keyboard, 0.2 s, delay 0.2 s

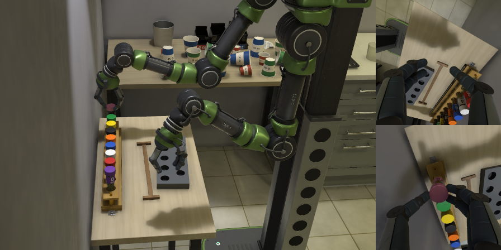R -272 935 1562, 4 100 0, 100 -4 -5, 28, tips 0 -23 144, 12 23 147, -12 20 146. L -24 912 1149, 0 100 0, -89 1 -46, 44, tips 0 31 145, 12 -30 147, -12 -30 146. Base. Camera 1984, 2 54 84, 100 -4 0

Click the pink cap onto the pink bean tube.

R> f5 x15 L> x1
